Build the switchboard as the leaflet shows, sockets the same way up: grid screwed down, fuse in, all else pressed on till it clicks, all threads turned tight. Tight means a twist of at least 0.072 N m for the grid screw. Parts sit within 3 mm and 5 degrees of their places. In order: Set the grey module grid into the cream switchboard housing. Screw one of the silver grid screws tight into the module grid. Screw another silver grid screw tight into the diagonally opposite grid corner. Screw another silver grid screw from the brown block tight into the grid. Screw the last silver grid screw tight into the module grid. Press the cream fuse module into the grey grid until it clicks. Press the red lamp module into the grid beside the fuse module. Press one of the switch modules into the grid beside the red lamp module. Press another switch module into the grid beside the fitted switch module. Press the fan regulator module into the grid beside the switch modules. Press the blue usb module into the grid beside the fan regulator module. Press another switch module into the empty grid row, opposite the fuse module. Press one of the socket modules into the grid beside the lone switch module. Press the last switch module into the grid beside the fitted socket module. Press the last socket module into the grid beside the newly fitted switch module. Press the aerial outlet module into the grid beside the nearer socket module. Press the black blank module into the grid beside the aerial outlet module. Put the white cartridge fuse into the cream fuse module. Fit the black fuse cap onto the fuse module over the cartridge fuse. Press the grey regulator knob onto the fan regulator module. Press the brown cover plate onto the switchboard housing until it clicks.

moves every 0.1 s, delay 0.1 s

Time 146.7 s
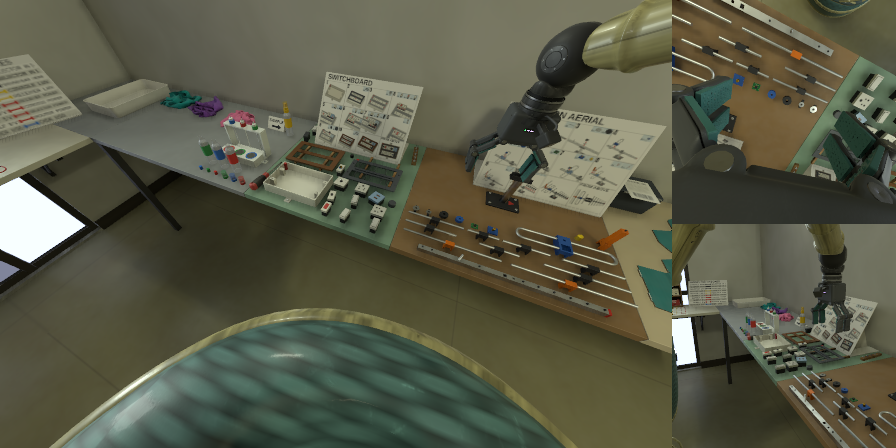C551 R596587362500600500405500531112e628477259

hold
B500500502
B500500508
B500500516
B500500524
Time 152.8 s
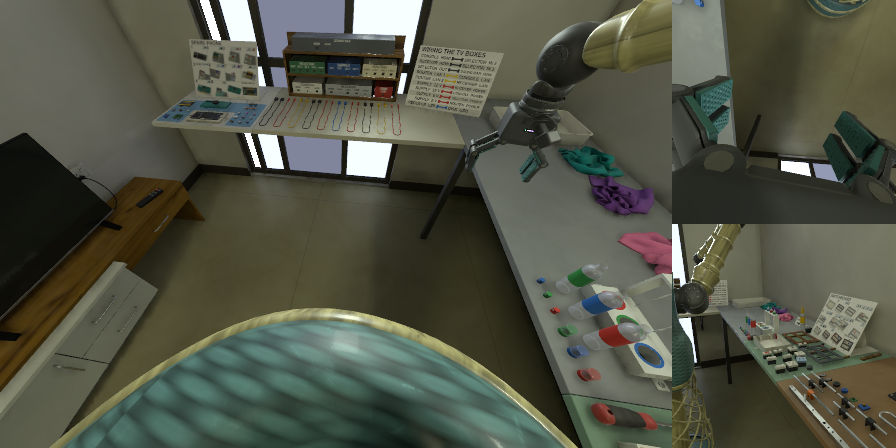C551 R596587362500600500405500531112e628477259

R500499499 B500500453
B500500446
B500500440
R500499499 B500500434
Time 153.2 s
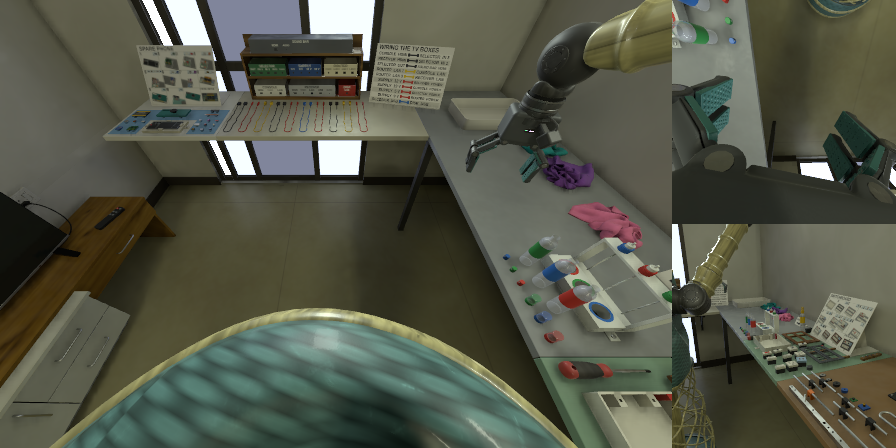C551 R597587362500600500405500531112e628477259

R500499499 B499500429
B500500425
R500500499 B500500421
B500500418
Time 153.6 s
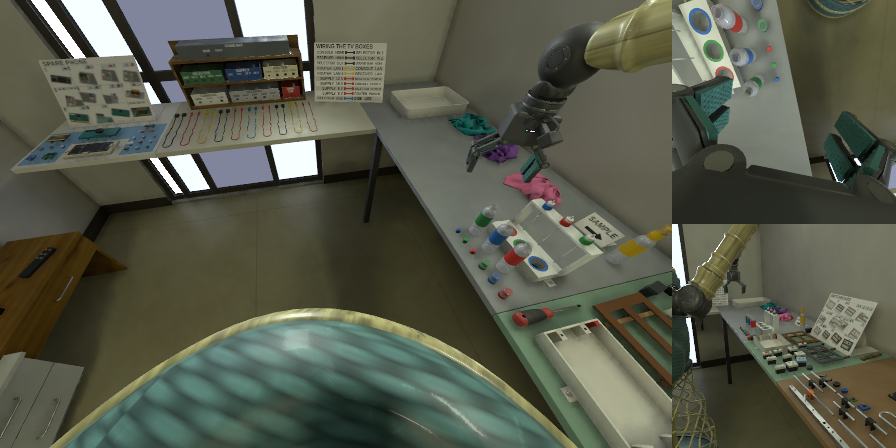C551 R597587362500600500405500531112e628477259

B500500417
B500500417
B500500417
B500500418
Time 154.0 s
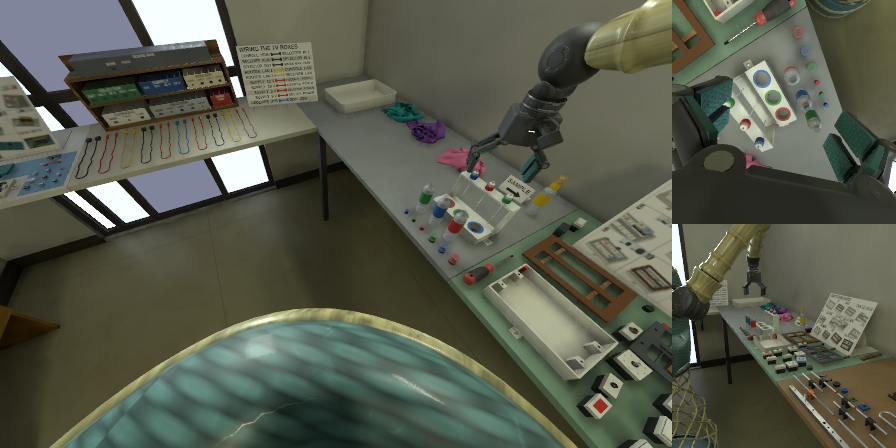C551 R597587362500600500405500531112e628477259

B500500421
B500500424
B500500428
B500500433
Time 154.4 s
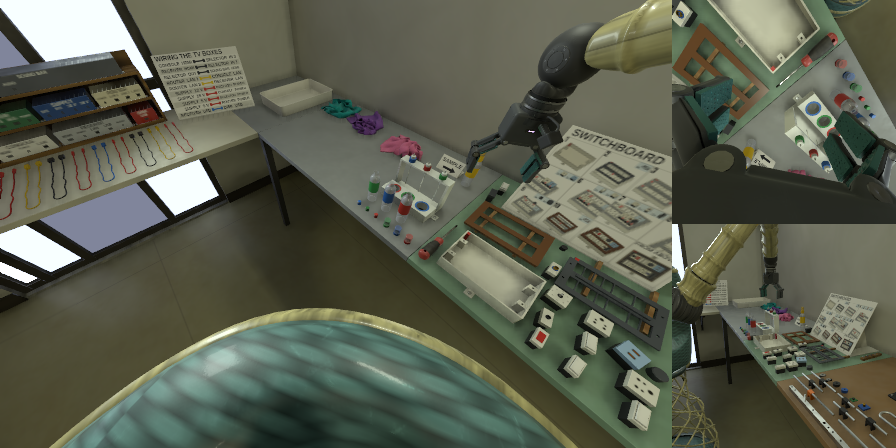C551 R597587362500600500405500531112e628477259

B500500438
B500500444
B500500451
R498499501 B500500459
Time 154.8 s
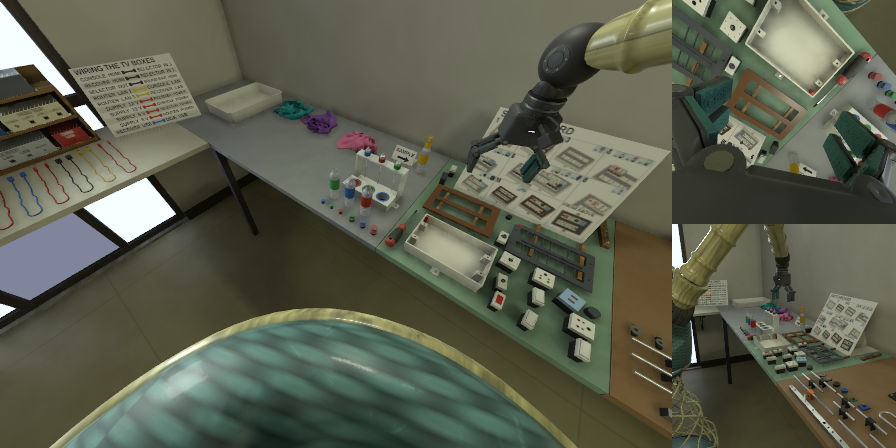C551 R597587362500600500405500531112e628477259

B500500467
B500500476
B500500484
R498500501 B500500492
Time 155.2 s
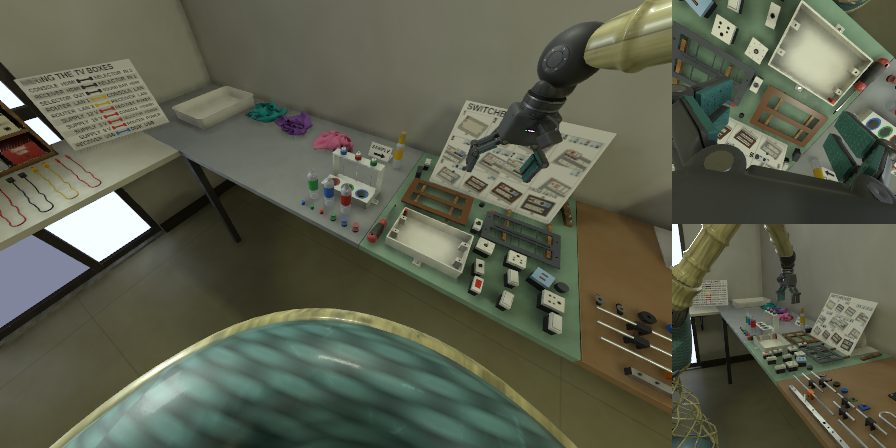C551 R597587362500600500405500531112e628477259

hold
R499500501
hold
hold
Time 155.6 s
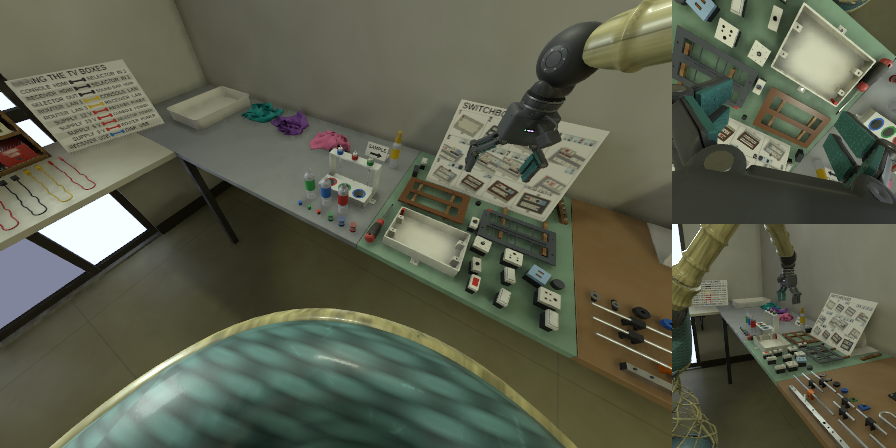C551 R596587362500600500405500531112e628477259

hold
hold
R504504500500497500460
R511510499500492500460
R521520499500484500460
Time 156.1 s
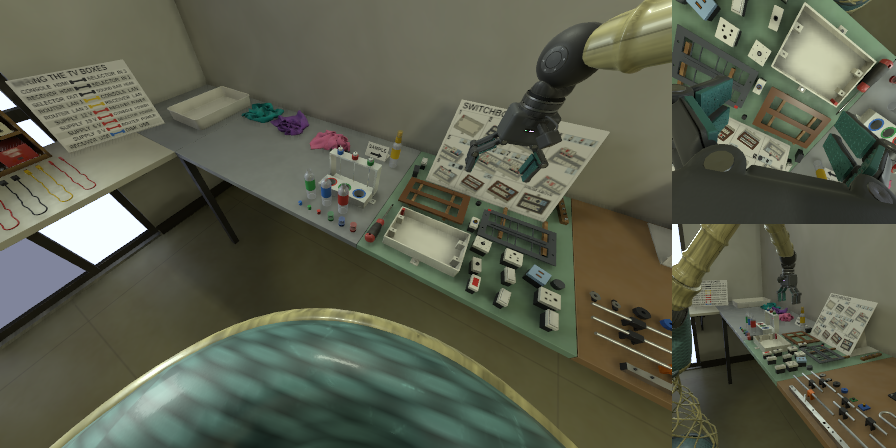C551 R598588362500600500404500528104e630478259

R530528499500478500460
R538536499500472500460e537534499
R544541498500468500461e541540498
R546543498500466500500e539542496
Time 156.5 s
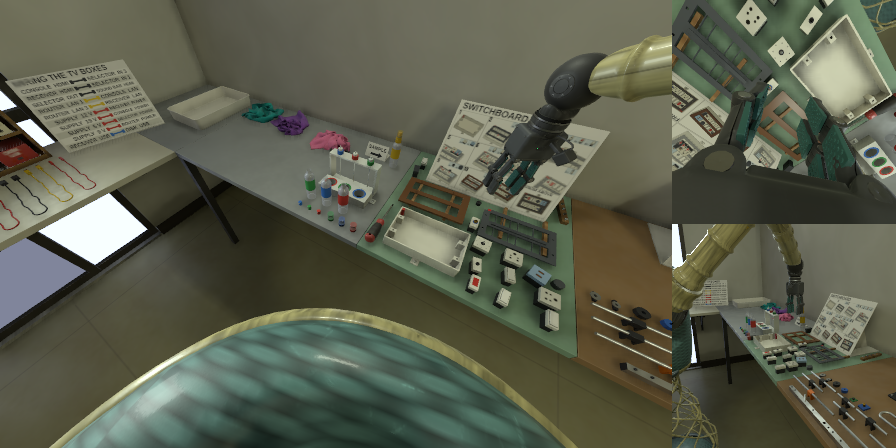C551 R612601362500600499400500493022e645492259

R545543498500466500500e534541496
R545542498501466499500e531540495
R545541499501466499500e528538495
R543541498500467499500e524536496
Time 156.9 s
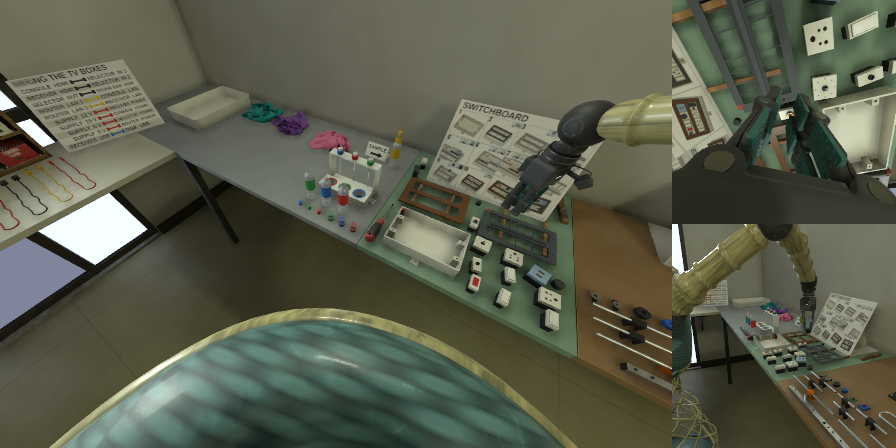C551 R631620361500600499417499445018e659510257

R539538499500470499500
R528531499501478500500
R516524499501487500500
R507517500500494499500
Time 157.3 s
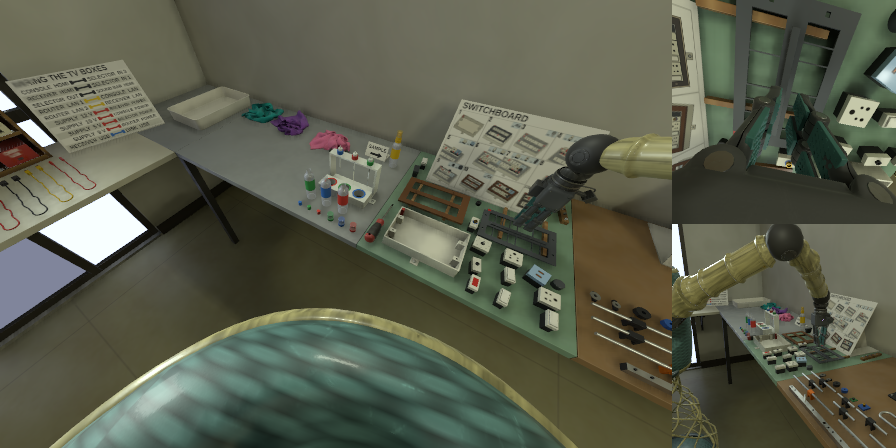C551 R646636360499600499444499417018e665521256

R501512501
R499506501
hold
hold
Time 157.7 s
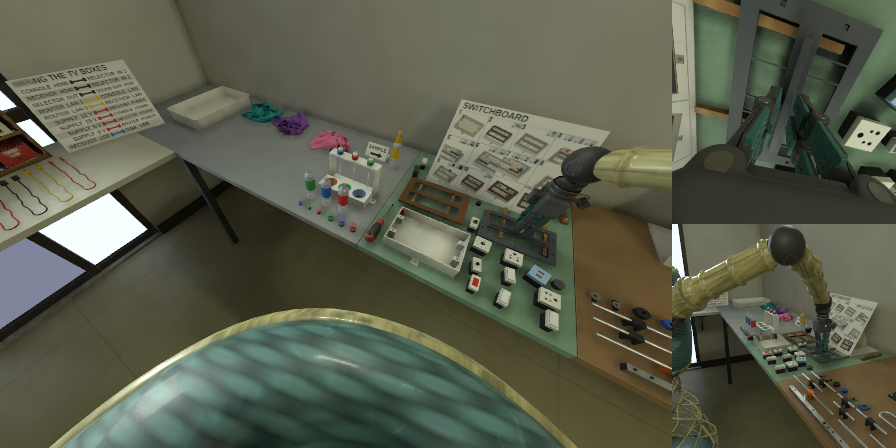C551 R647640360500600499446499416018e665522258

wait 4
R499499500
hold
hold
hold
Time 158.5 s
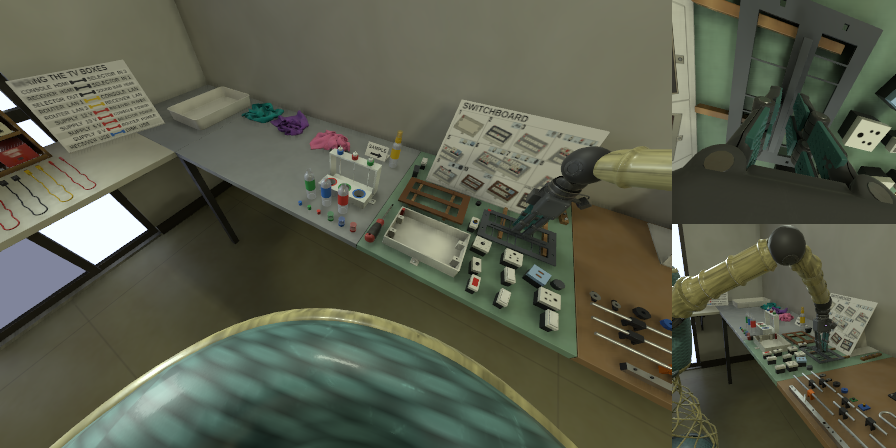C551 R647640360500600499446499416018e665522258

R499503499
R498507499501500500500e503506499
R498509499
R498508499
R498504500
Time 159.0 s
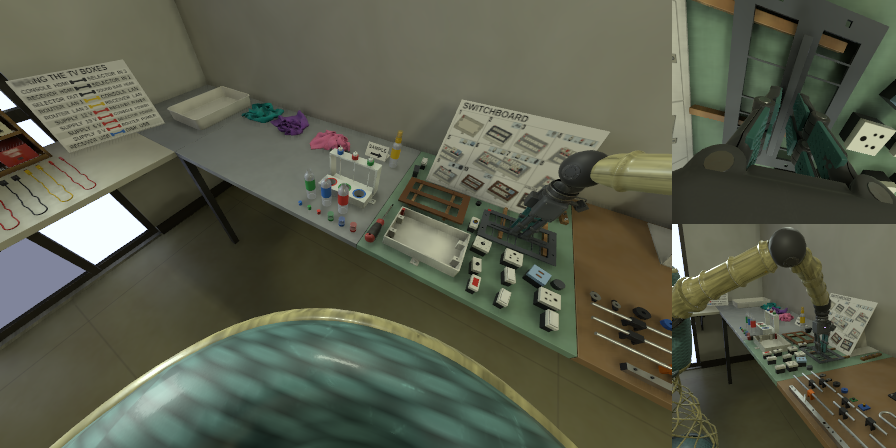C551 R647643360500600500446500416018e666524258

hold
hold
hold
R500500500500500500491
R500500500500500500491
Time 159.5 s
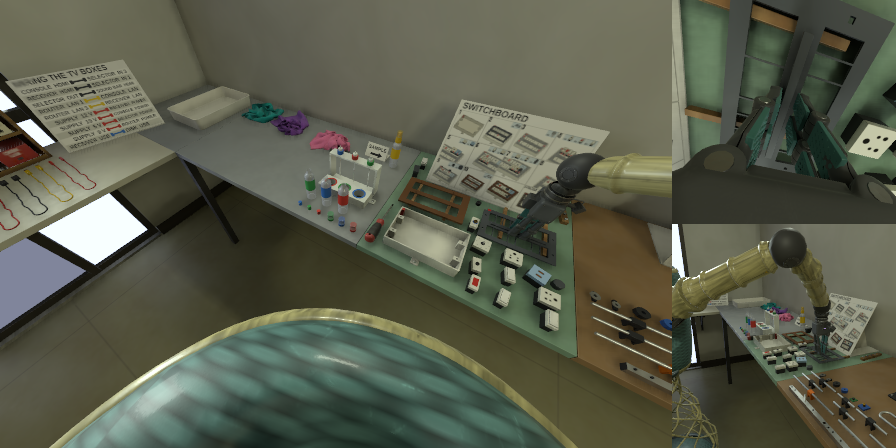C551 R647644360500600500446500416018e666524259

R500500500500500500492
R499500500500500500495
R499500500500500500495
R499500500500500500495
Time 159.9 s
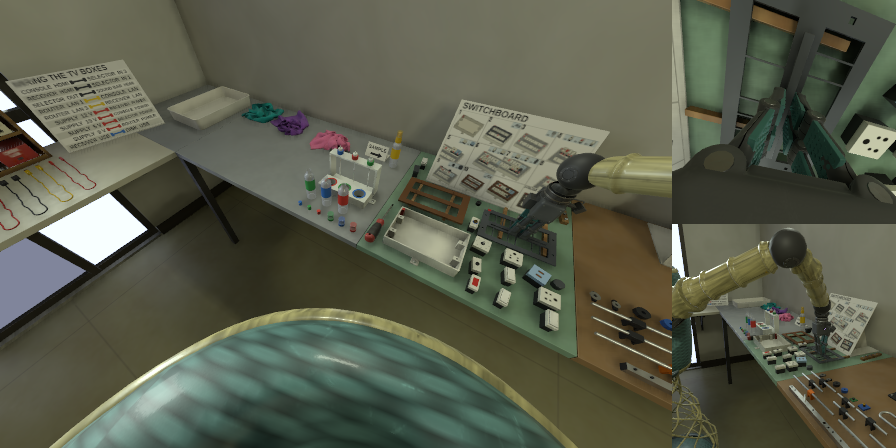C551 R647644360500600500446500416010e666524259

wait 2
R500497500
R500491500
R496484500
R489478499
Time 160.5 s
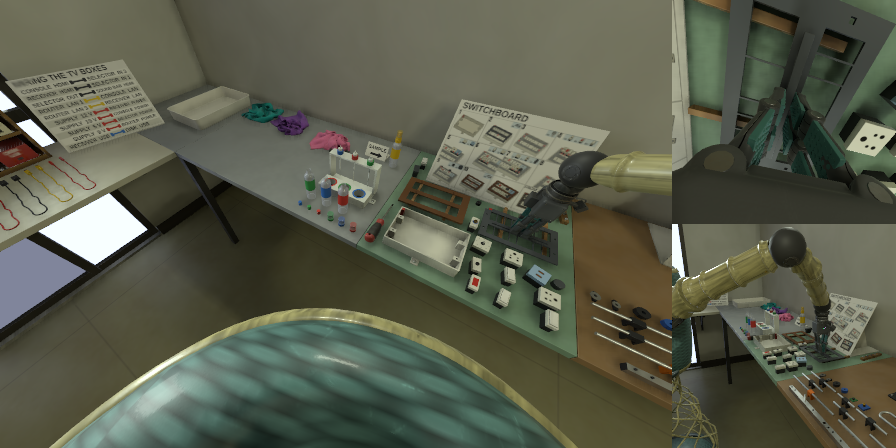C551 R646640360500600500446500416010e665522257

R477479498e495488498
R462486498e492488505
R450493497e488486512
R444495496e485484517
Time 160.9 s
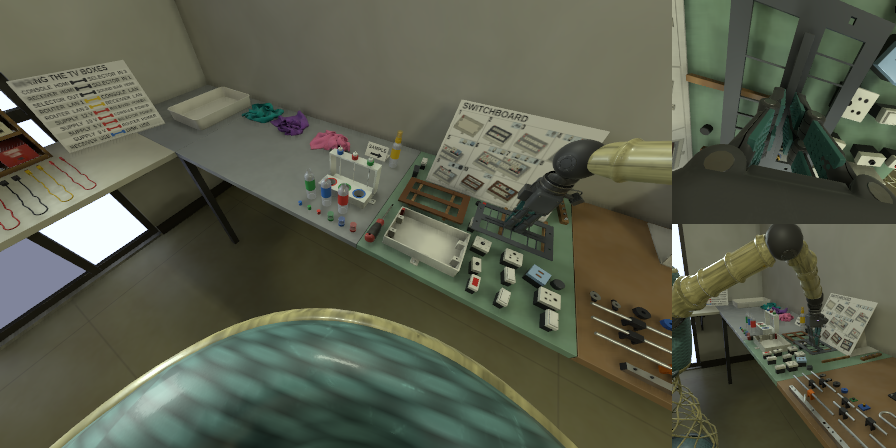C551 R631634359501600500446500416010e662516259

R440495496e483483519
R439495496e481483521
R440495495e479484523
R440495495e478484524
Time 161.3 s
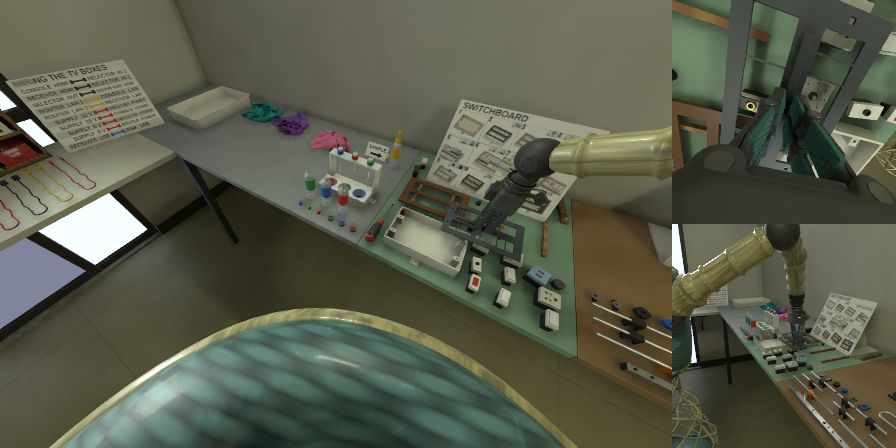C551 R606632357501600500446500416010e653509268

R439495496e475485526
R440496496e473486527
R445496496e474487525
R453496497e476489521
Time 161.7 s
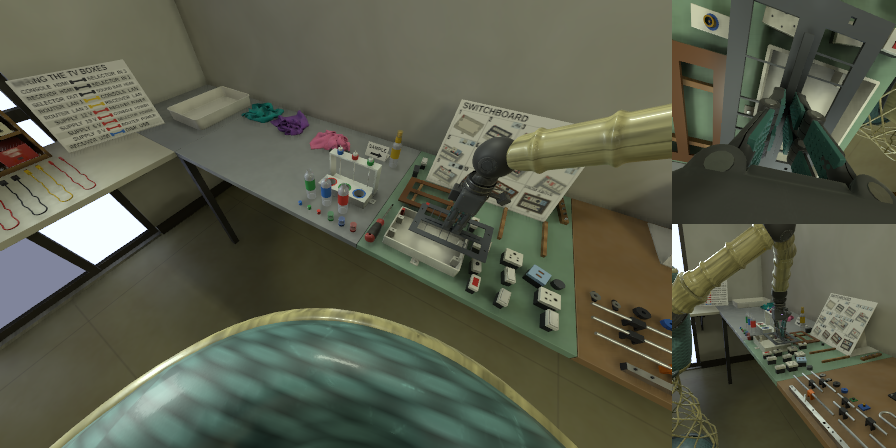C551 R581631355501600500446501416010e642502280

R465500497e482494517
R478506499e489499514
R489510500e495503511
R496511500e498505507
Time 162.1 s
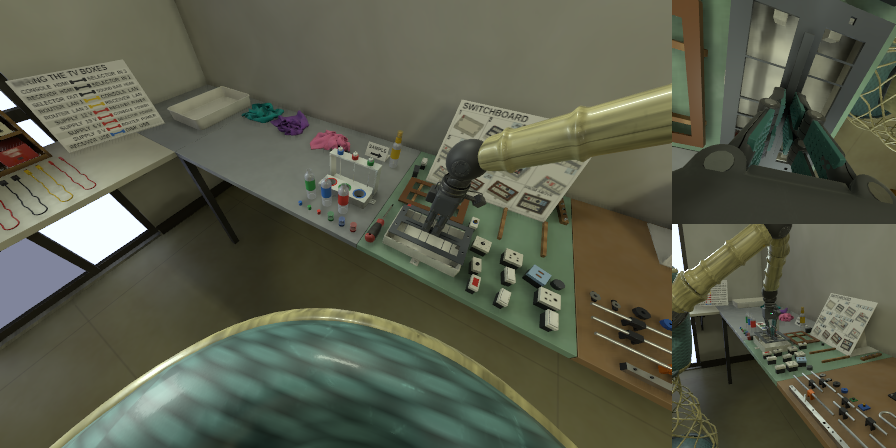C551 R570633355501600500446500416010e635501287

R500508499e499504504
R500503500e500501502
Re500500501
hold
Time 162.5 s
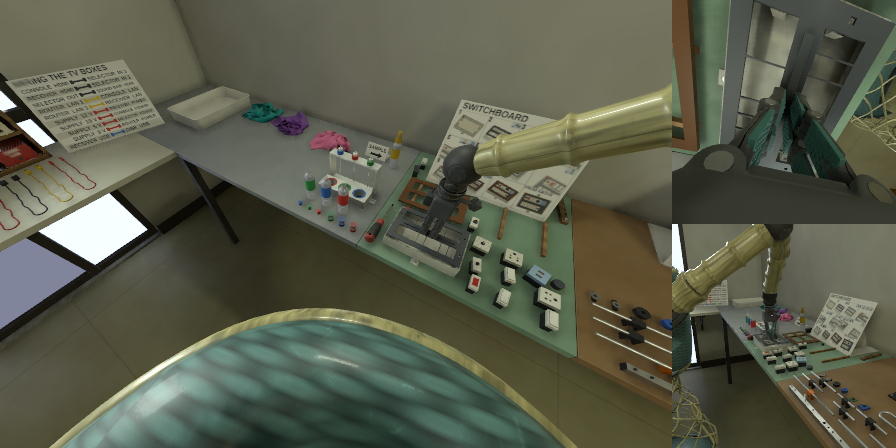C551 R570635355500600500446500416010e635502288

hold
R501502500
R501505500
R501506500
R500504500
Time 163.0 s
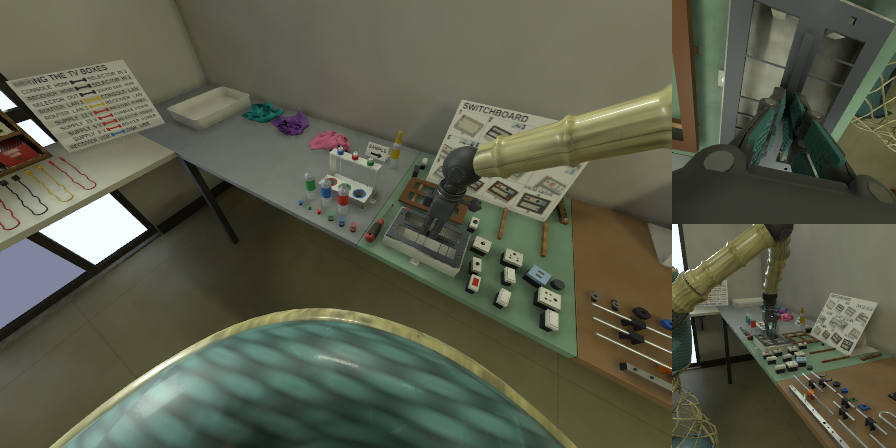C551 R571637355500600500446500416010e635502289

R500503500
R500503500
R500503500
R499503500
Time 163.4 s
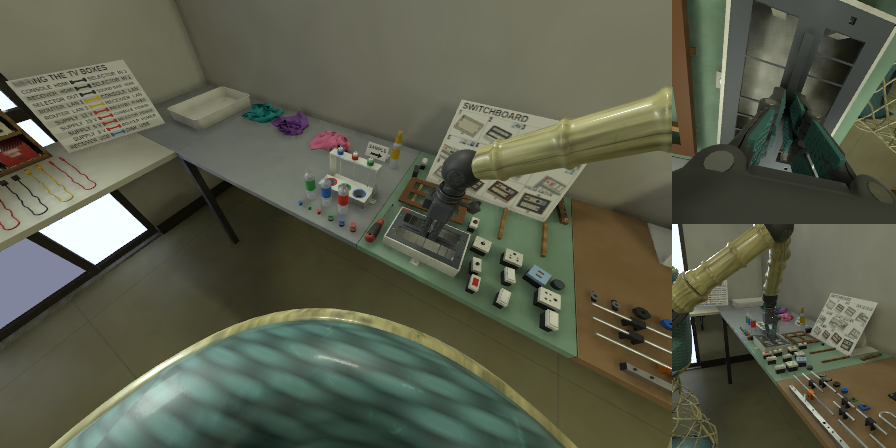C551 R571638355500600500446500416010e635503289

hold
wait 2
R500500499
hold
hold
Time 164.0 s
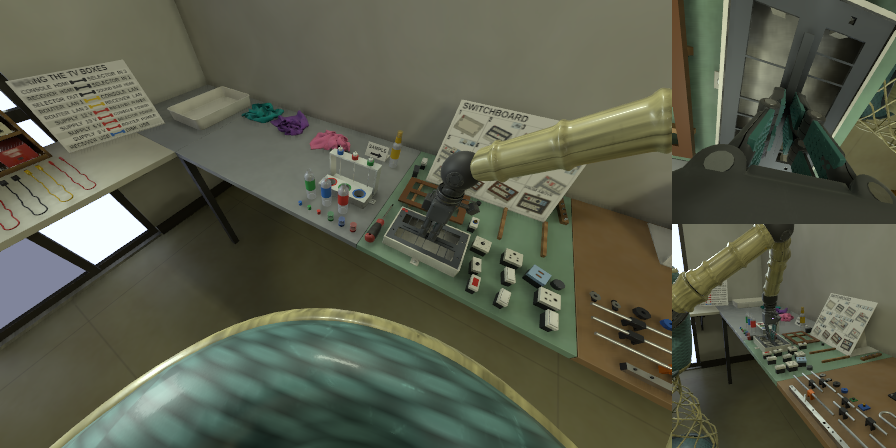C551 R571639355500600500446500416010e635503290

hold
hold
R500500500500500500510
R500500500500500500508
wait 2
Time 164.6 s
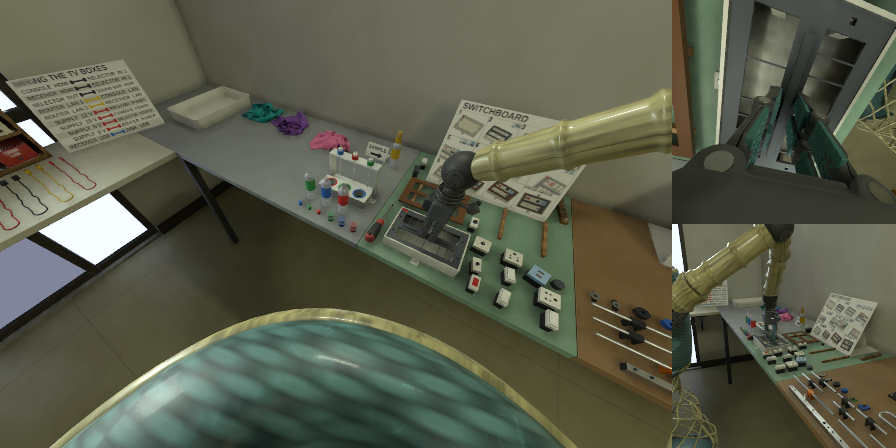C551 R571639355500600500446500416018e635503290

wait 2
R500499500
R500494500
R500487500
R505476500501499500500e508494483
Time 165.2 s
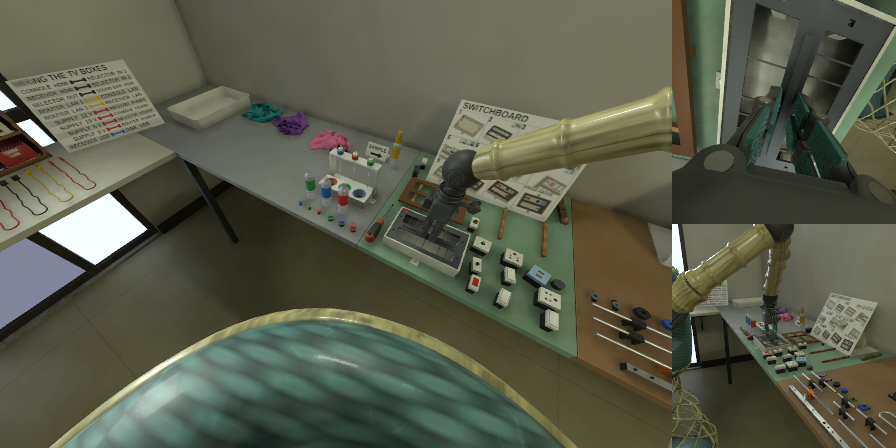C551 R571636354500600500446500416018e635502288

R512469502501496500500e515495475
R527473504500492501500e523502471
R541482506500489501500e530511469
R552491509500486501500e535520468
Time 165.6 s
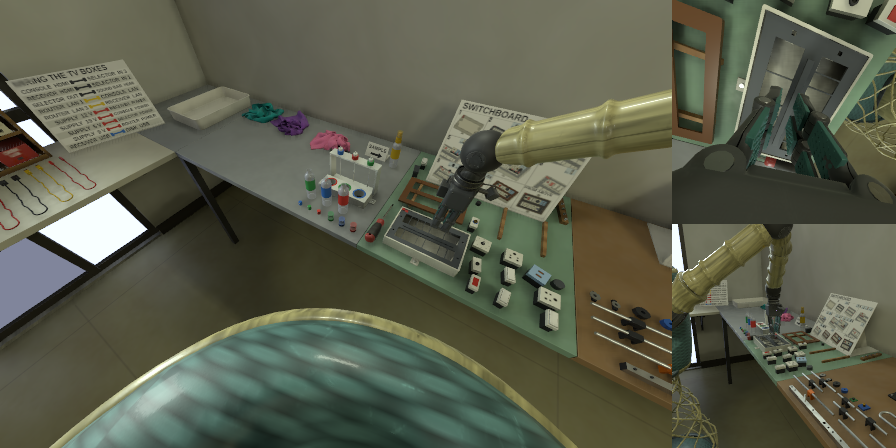C551 R582625356499600501455501410018e645502276

R558498509501484501500e534525470
R560500509501484502500e532526471
R560500509500484501500e528525474
R560500509500484501500
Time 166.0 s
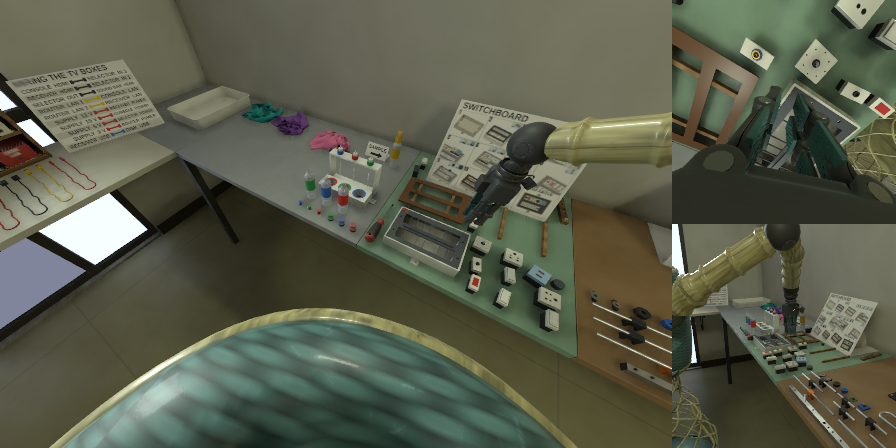C551 R607624360496600501478500402018e659514263

R559500510501484501500
R560500509501484501500e518522482
R559500509500483501500e515522487
R559500510500483501500e512521492
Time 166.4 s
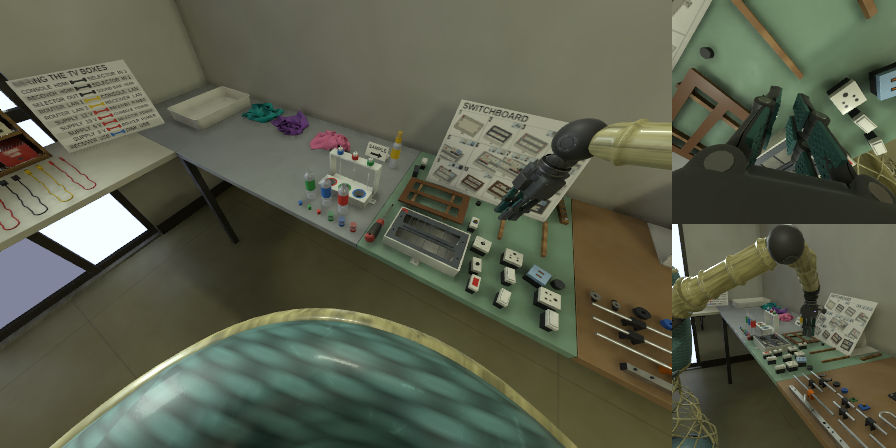C551 R633624364492600500503500400018e667524255

R559500510500484501500e510520495
R559499510500484501500
R559499509500484501500
R559500509500484500500
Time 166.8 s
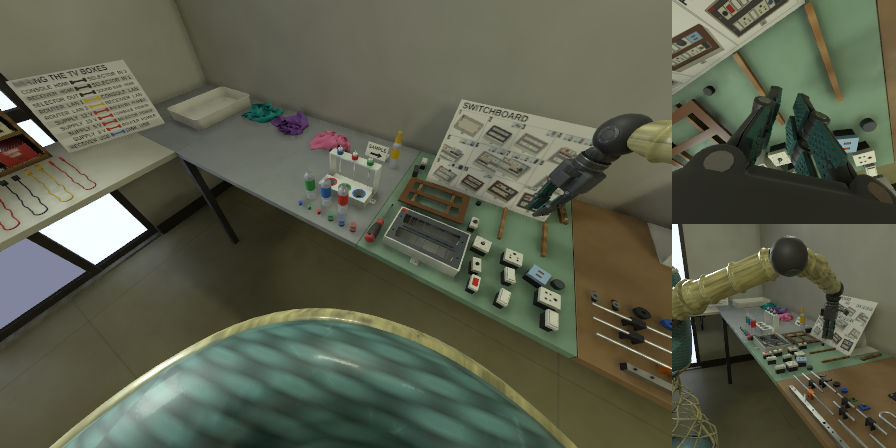C551 R659624367490599497527500404018e670531254

R559500509500484500500e503516510
R557501510499484500500
R555505509499485500500
R544515508500487500500
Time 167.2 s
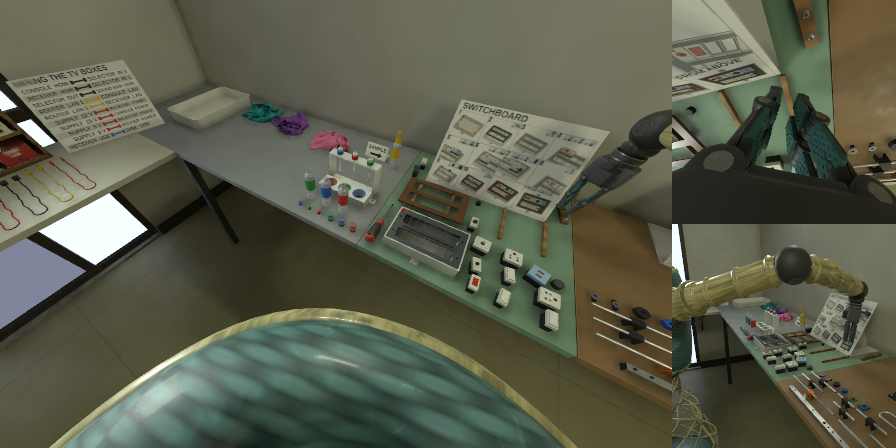C551 R684626371489599493549500413018e670538260

R531524506500491500500
R517528504500495499500
R507526503500498499500
R501519501e502512503
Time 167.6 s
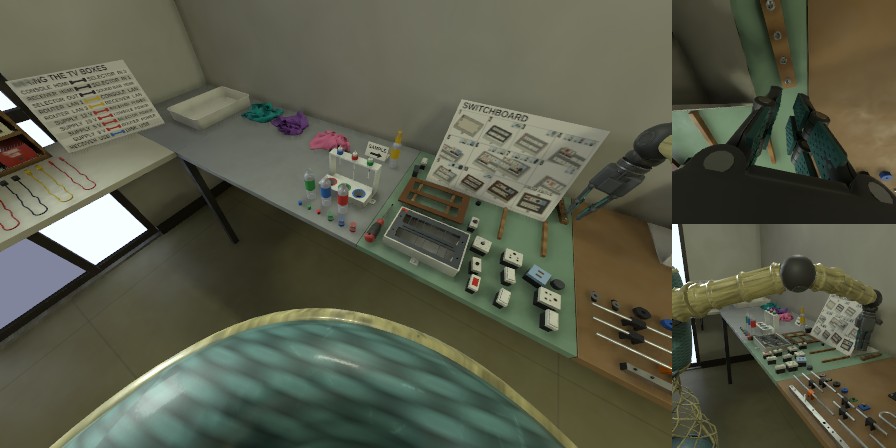C551 R694637372488599492556500417018e670544266

R499512501e501507500
R498506500e501504500
Re500500499
R499499500
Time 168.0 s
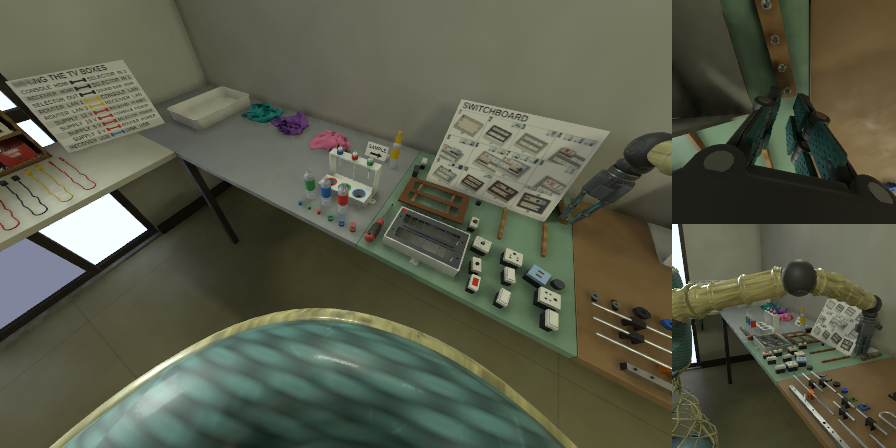C551 R694640372489599492556500417018e670546266

hold
R499500500
R499503500
R499505500
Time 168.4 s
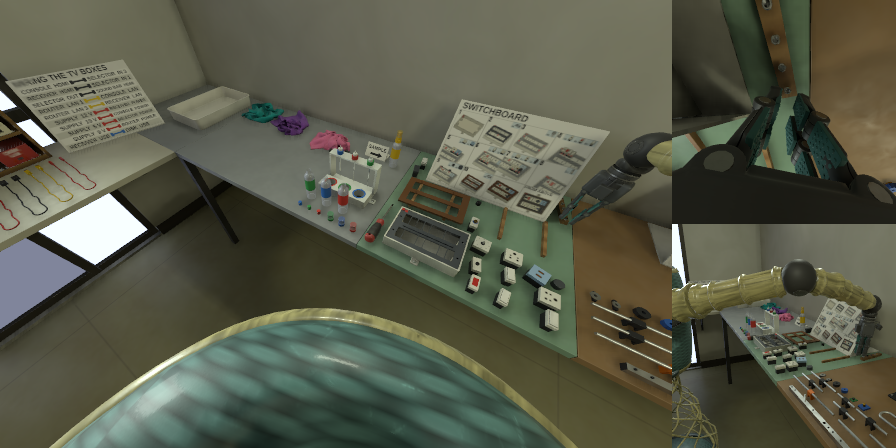C551 R694641373489599492556500417018e670546266

R498507501
R498507501
hold
hold
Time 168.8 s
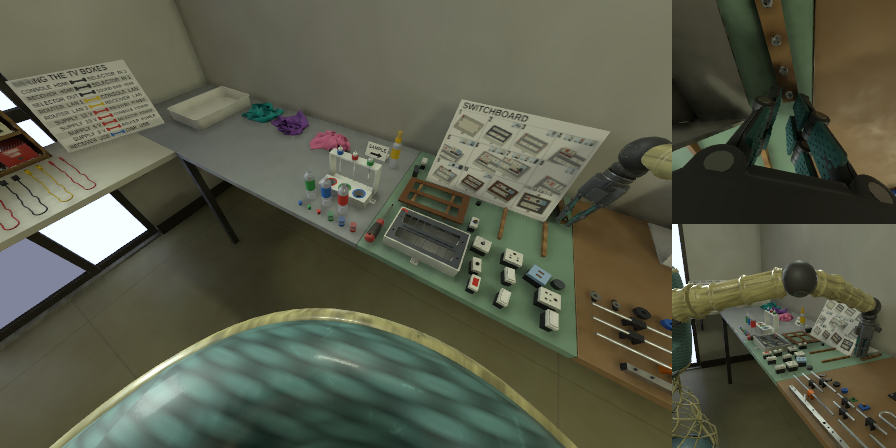C551 R693643373489599492556500417018e670547267

hold
hold
R499500500500500500482
hold
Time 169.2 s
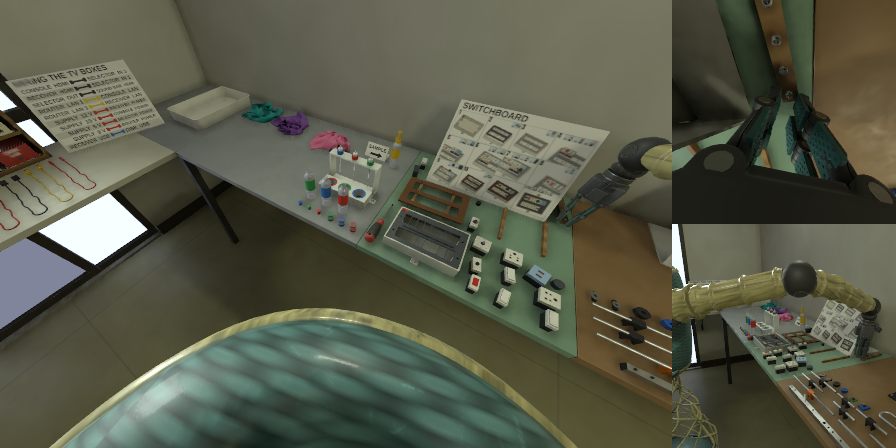C551 R693643373489599492556500417017e670547267

hold
hold
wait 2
R499498500
R499493500
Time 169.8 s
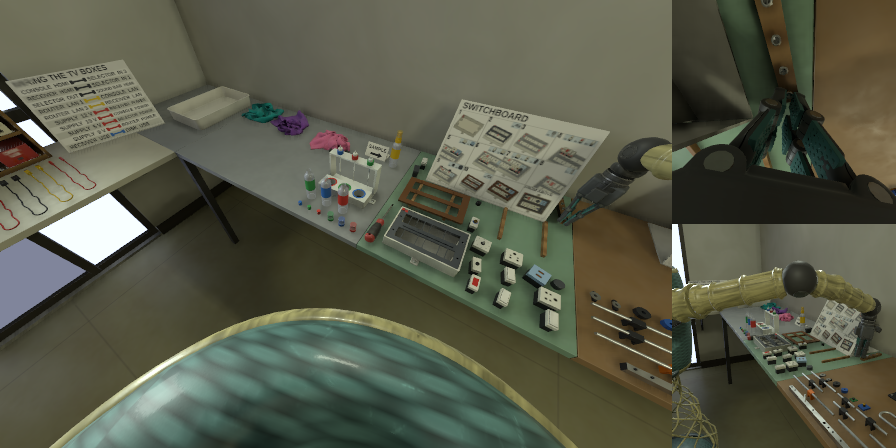C551 R693643373489599492556500417008e670547267

R499486499
R499476499
R499466500
R495455500500498500500e498483492
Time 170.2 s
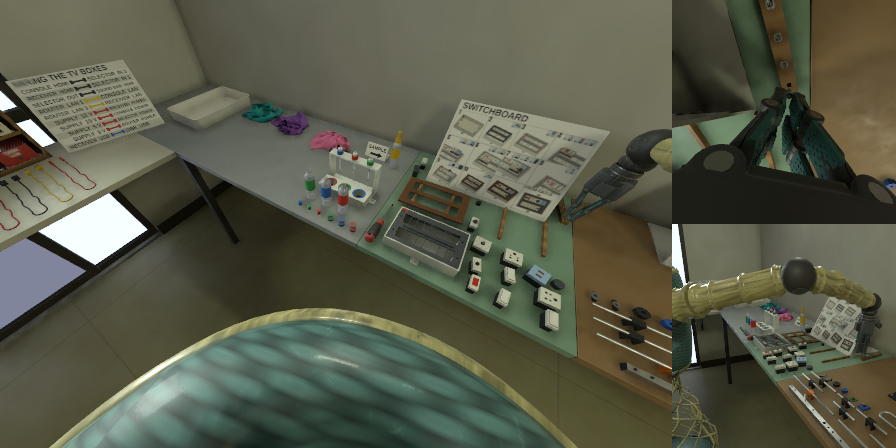C551 R693634373489599493556500417008e670543265

R488450500500496500500e498481491
R474457499500491500500e498482492
R460469499499486500500e497483494
R448484500499482500500e496486497
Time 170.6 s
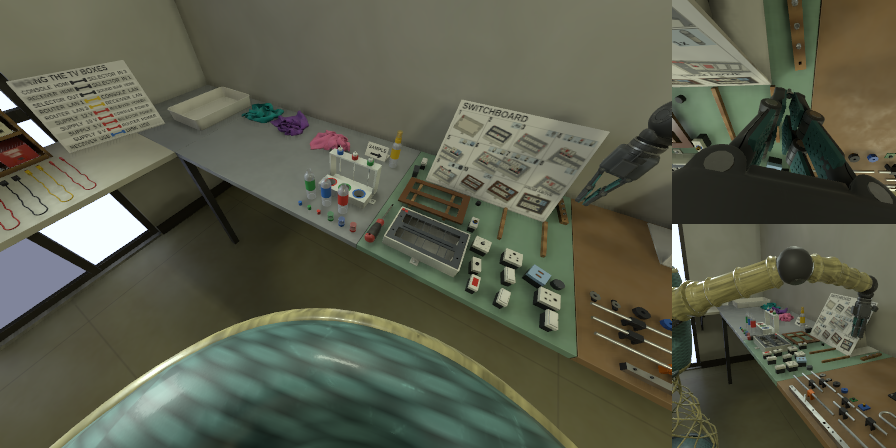C551 R683617372490599492566500425008e669535261

R441494500499480500500e496489500
R437500499500479500500e496492502
R437500499500479501500e495492505
R437500499500479501500e494493509
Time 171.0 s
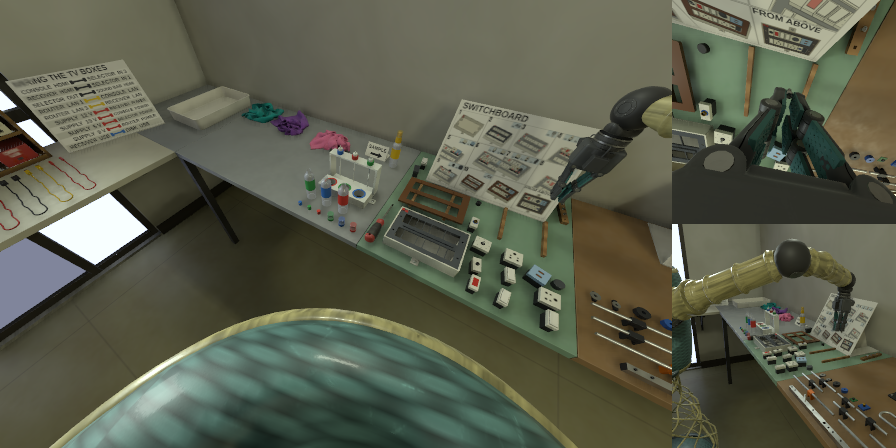C551 R658615372494599489586499449008e667531262

R436500500499478501500e492492512
R436500499499478501500e491492515
R437500499500479501500e490492516
R437500499500479501500e488492519
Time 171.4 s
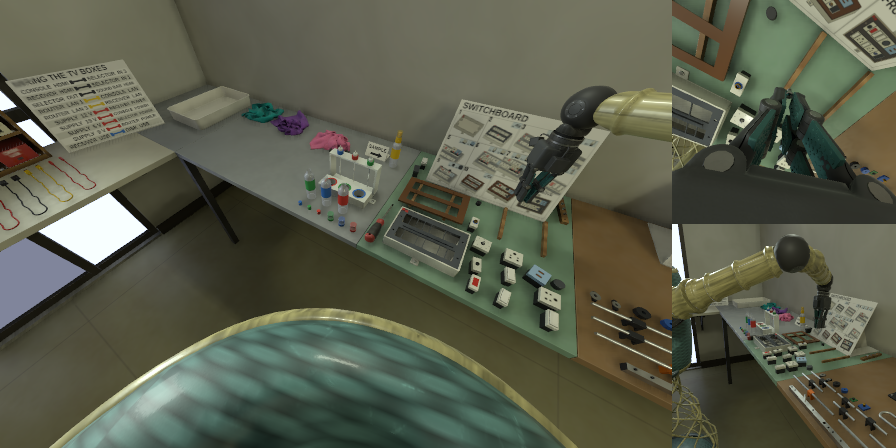C551 R631615372498599487598500478008e664527267

R437501499500479501500e486493522
R437501500500478500500e485493524
R437501500500478500500e483493526
R437500499500479501500e481492527
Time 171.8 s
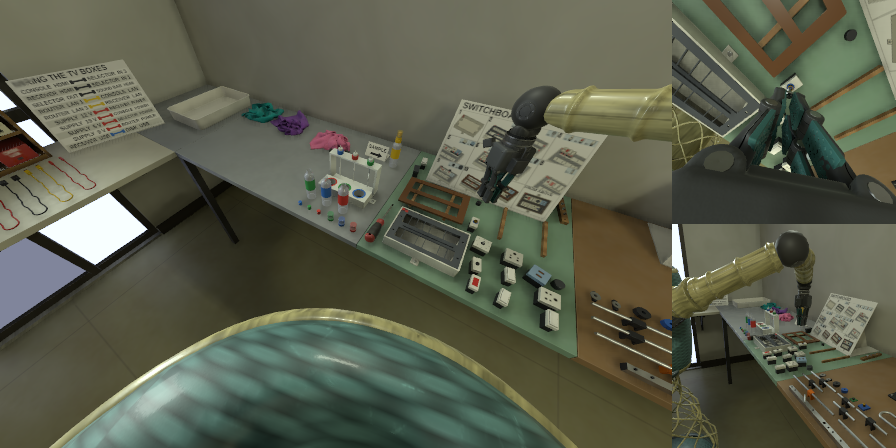C551 R604615372502599487599499511008e657523278

R438500499499479501500e479493528
R438499499500479501500e476493530
R438501500500479501500e475494531
R439504499500479501500e474497532
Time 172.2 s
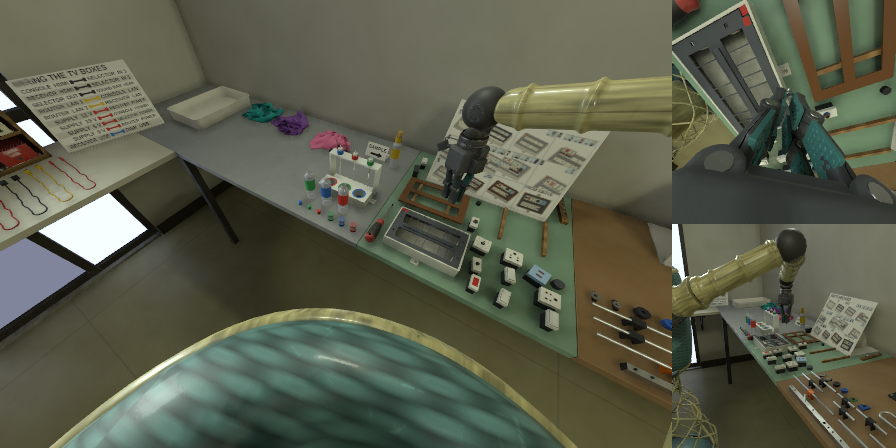C551 R578615372506599488591500541008e647520290

R443510499500481501500e474501532
R456522500500485500500e478507529
R470532500500489500500e484513525
R484535500500494501500e492516518
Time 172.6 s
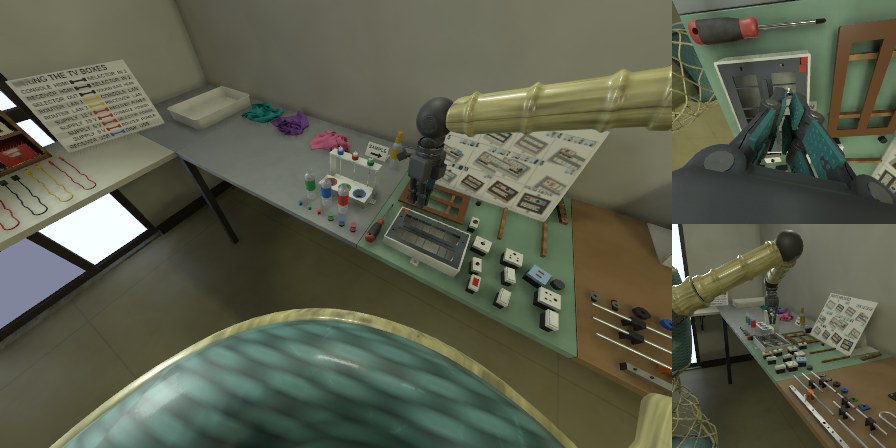C551 R558623371509599489579500561008e637522303

R495529500e498514511
R499520500
R500513500
R499507500
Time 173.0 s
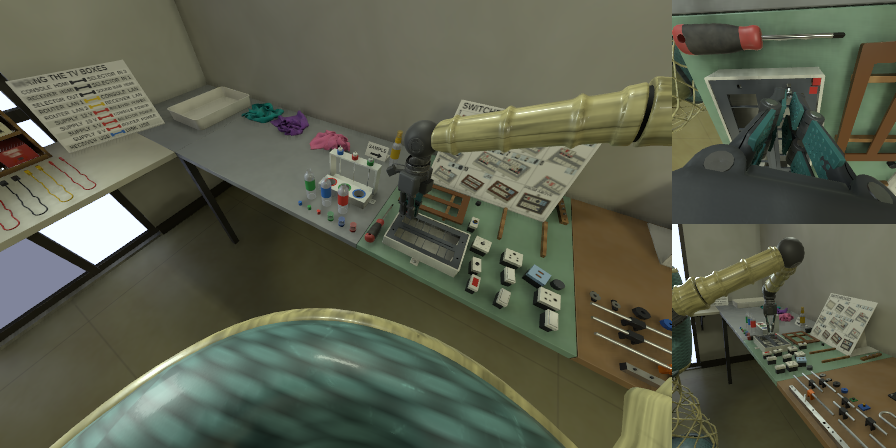C551 R557633371508599489578500563008e636527307

hold
hold
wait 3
R501500500
hold
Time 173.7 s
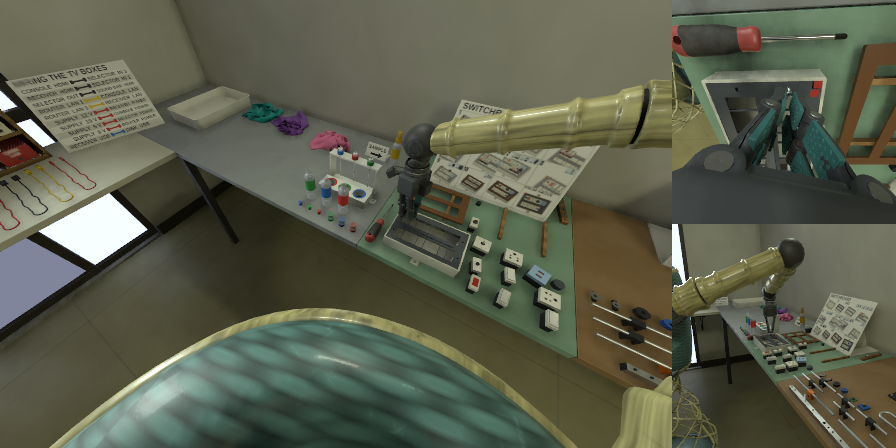C551 R557634371508599489578500562008e636527307

hold
hold
R499501500
R499503500
R500505500
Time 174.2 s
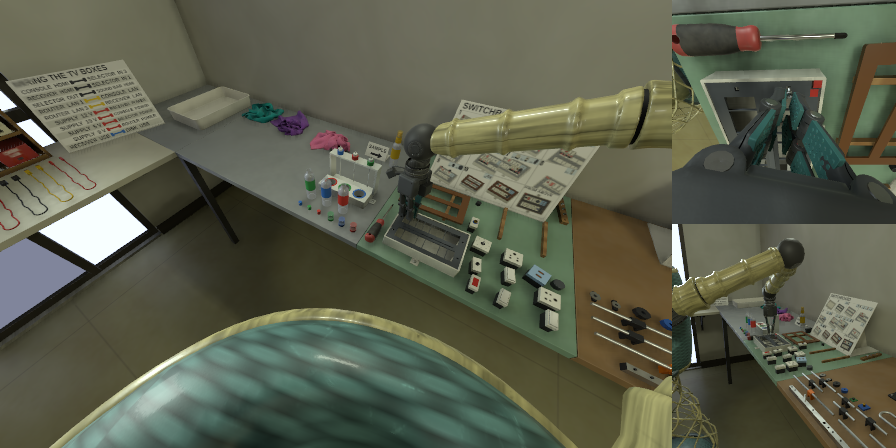C551 R557635371508599489578500562008e636527307

R500505500
R500505500
R500504500
hold
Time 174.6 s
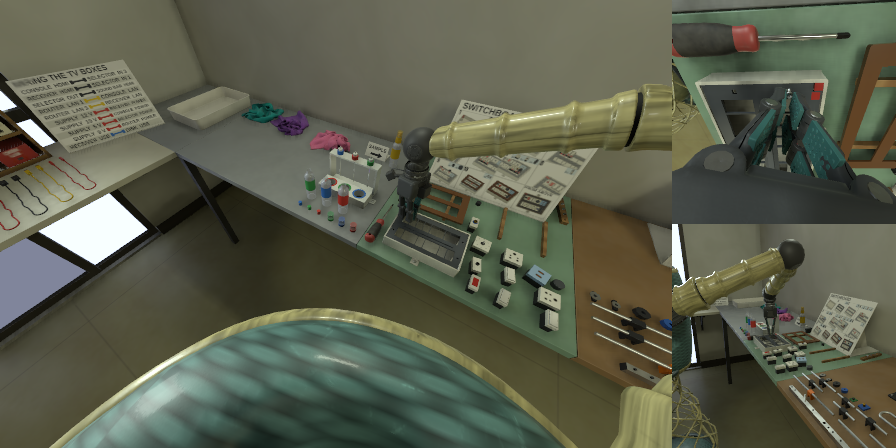C551 R557637372508599489578500563008e636528308

hold
hold
R499502500
R499503500500504500500
R497503498500523500500e499500500
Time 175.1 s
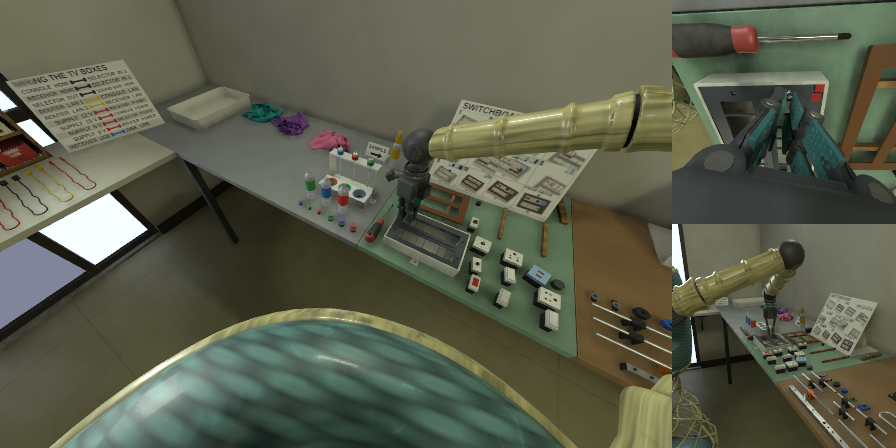C551 R557638372508599489579500561008e635528308

R494502497500544500500
R492501498500555500500e497493499
R491501500499557500500e497491498
R492501502500557500500e496489497
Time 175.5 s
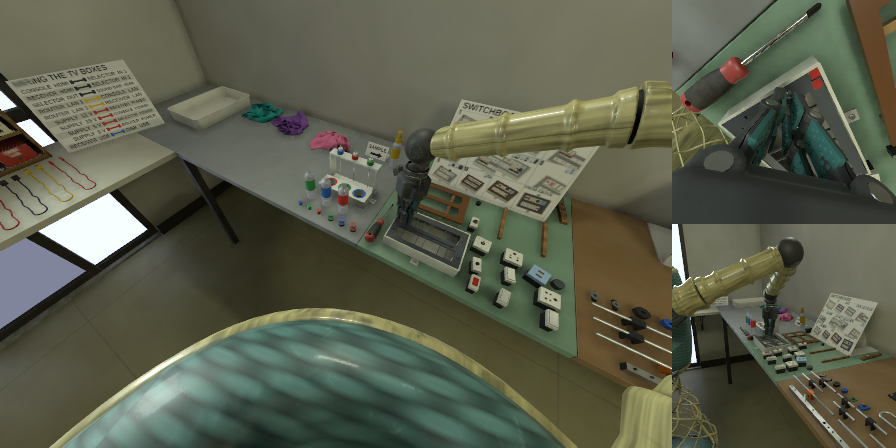C551 R554637371499599487600500492008e634525307

R492502503500557500500e494486497
R493501505500557500500e493483497
R494501507500556500500
R496501508500555500500
